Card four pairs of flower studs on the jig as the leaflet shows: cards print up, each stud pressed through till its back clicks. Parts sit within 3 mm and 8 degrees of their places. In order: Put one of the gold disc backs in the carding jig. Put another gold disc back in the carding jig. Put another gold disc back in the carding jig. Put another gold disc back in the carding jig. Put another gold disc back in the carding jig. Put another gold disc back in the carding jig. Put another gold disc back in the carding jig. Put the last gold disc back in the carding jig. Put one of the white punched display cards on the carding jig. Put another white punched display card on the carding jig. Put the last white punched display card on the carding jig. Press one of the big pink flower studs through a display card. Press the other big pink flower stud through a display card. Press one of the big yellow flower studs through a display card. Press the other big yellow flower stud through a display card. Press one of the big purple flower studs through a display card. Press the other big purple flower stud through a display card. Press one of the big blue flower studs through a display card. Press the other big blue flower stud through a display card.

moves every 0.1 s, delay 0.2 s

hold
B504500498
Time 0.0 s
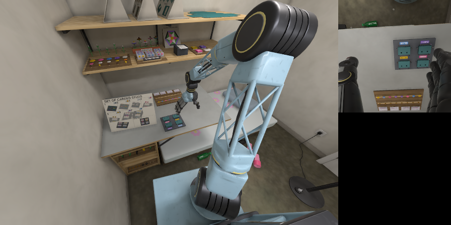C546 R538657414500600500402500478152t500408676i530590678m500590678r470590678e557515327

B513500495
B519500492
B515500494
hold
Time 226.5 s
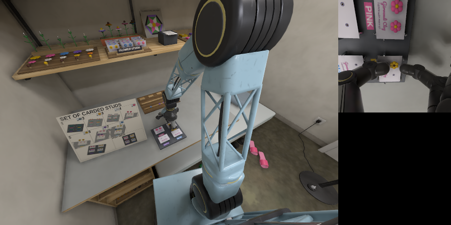C546 R500666382498600506454494589019t500478658i530622659m500520660r470621660e528507309

R505485528i500504496
R507490540i500502498
R508494549r500502498
R510497552i500503498
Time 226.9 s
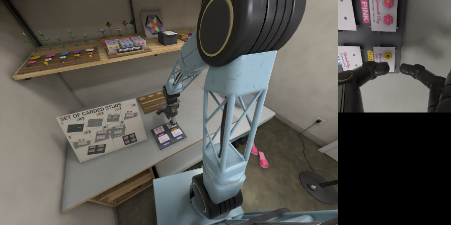C546 R501660388498600506454493589019t500478658i530624658m500520660r470623658e529506309

R510497553
R510498554i500502498
R510499554
R510501554
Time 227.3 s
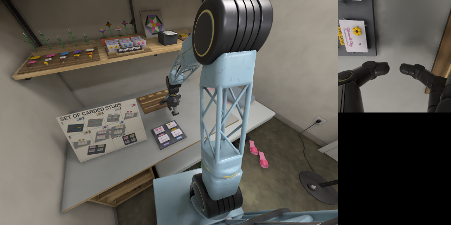C546 R505658409498600505454494589019t500478658i530624658m500520660r470622659e529512322

R510502554
R510503554
R510503552
R509504551
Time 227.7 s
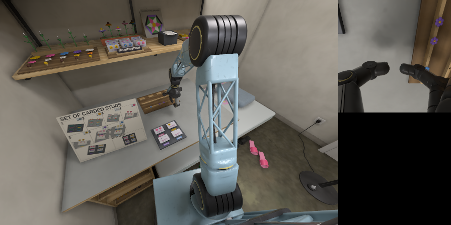C546 R510658436498600505455495589019t500478658i530625657m500520660r470622659e529523342

R508505545501500501500
R506507537
R505509525
R503512513
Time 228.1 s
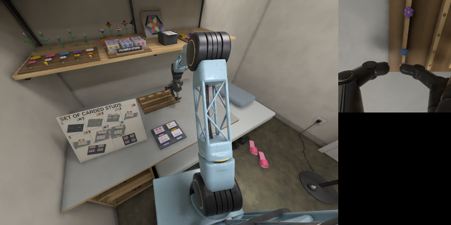C546 R514660456497600505455494589019t500478658i530625657m500520660r470622659e531534355

R501511505
R500509501
R500505500
hold
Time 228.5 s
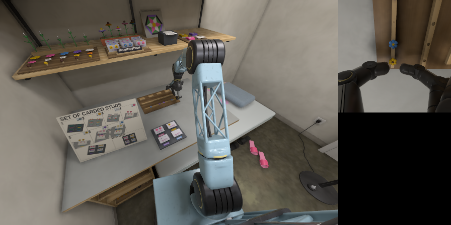C546 R515664461497600505455494589019t500478658i530625657m500520660r470622659e531537359

hold
R500501499
R500503499
R501504498
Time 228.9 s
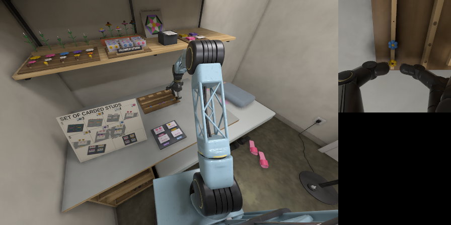C546 R515665461497600506455493589019t500478658i530625657m500520660r470622659e531538359

R501505498
R501504499500500499500
R500503500
hold
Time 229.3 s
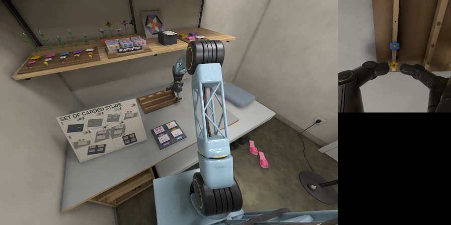C546 R516667461497600506455494589019t500478658i530625657m500520660r470622659e530538359

hold
Rt500502500m500498500
Rt500505500m500495500
hold
Rt500505500m500495500
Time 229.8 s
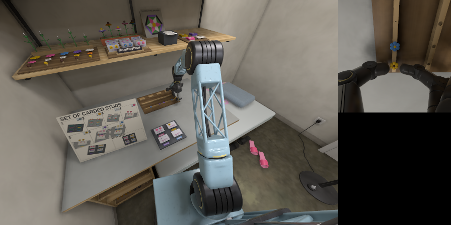C546 R516668461498600506455494589018t500478658i530625657m500519660r470622659e530538359

Rt500499500m500499500
Rt500500499i500497503m500497499r500501499
Ri500494505m500498498r500499501
Rt500502499i500494505m500497499r500498502
